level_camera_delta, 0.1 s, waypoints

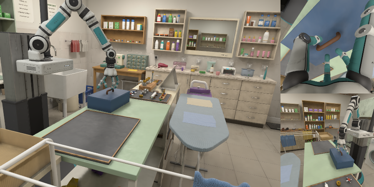R -210 371 1455, 0 100 1, 93 0 -38, 54, tips 0 -35 147, 111 -36 131, 20 28 147, -20 28 147, -110 -36 131. Base. Camera 519, 2 27 96, 100 -7 0

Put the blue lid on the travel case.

R492474498500501500509t500496499i501500499m503504500r497504500l498499498 B500499500
